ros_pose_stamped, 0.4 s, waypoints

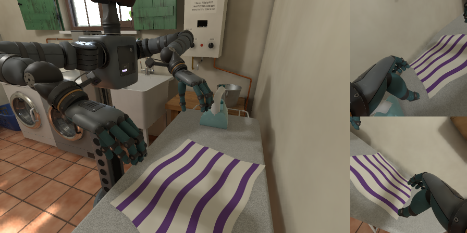R 397 -439 999, 30 0 -95, 95 0 30, 77, tips 15 0 125, 21 92 126, 4 93 125, -12 92 122, -28 93 108. L 473 -158 1012, 24 -18 -95, -85 43 -30, 78, tips 15 0 125, 21 -92 125, 4 -93 125, -12 -92 121, -28 -94 107. Camera 607 -688 1230, -32 85 -42, 93 36 1
right_pose: {position: {x: 0.3966, y: -0.4394, z: 0.9987}, orientation: {x: 0.697, y: 0.701, z: 0.110, w: 0.108}}
right_gripper: {position: 0.0775}
right_thumb: {thumb_x: 0.0151, thumb_y: 0.0002, thumb_z: 0.1248}
right_index: {index_x: 0.0209, index_y: 0.0920, index_z: 0.1256}
right_middle: {middle_x: 0.0041, middle_y: 0.0934, middle_z: 0.1255}
right_ring: {ring_x: -0.0124, ring_y: 0.0918, ring_z: 0.1216}
right_little: {little_x: -0.0281, little_y: 0.0929, little_z: 0.1079}
left_pose: {position: {x: 0.4731, y: -0.1582, z: 1.0119}, orientation: {x: -0.515, y: 0.844, z: -0.140, w: 0.058}}
left_gripper: {position: 0.0775}
left_thumb: {thumb_x: 0.0152, thumb_y: 0.0003, thumb_z: 0.1246}
left_index: {index_x: 0.0208, index_y: -0.0919, index_z: 0.1252}
left_middle: {middle_x: 0.0041, middle_y: -0.0925, middle_z: 0.1252}
left_ring: {ring_x: -0.0124, ring_y: -0.0919, ring_z: 0.1215}
left_little: {little_x: -0.0280, little_y: -0.0939, little_z: 0.1075}

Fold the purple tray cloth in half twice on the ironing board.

right_pose: {position: {x: 0.4596, y: -0.4534, z: 0.9591}, orientation: {x: 0.688, y: 0.688, z: 0.164, w: 0.166}}
right_gripper: {position: 0.0697}
right_thumb: {thumb_x: 0.0151, thumb_y: 0.0049, thumb_z: 0.1249}
right_index: {index_x: 0.0209, index_y: 0.0891, index_z: 0.1256}
right_middle: {middle_x: 0.0041, middle_y: 0.0884, middle_z: 0.1255}
right_ring: {ring_x: -0.0124, ring_y: 0.0899, ring_z: 0.1216}
right_little: {little_x: -0.0280, little_y: 0.0913, little_z: 0.1086}
left_pose: {position: {x: 0.5187, y: -0.2127, z: 0.9624}, orientation: {x: -0.404, y: 0.885, z: -0.212, w: 0.086}}
left_gripper: {position: 0.0608}
left_thumb: {thumb_x: 0.0153, thumb_y: -0.0046, thumb_z: 0.1246}
left_index: {index_x: 0.0208, index_y: -0.0890, index_z: 0.1253}
left_middle: {middle_x: 0.0041, middle_y: -0.0896, middle_z: 0.1251}
left_ring: {ring_x: -0.0124, ring_y: -0.0902, ring_z: 0.1215}
left_little: {little_x: -0.0280, little_y: -0.0919, little_z: 0.1085}
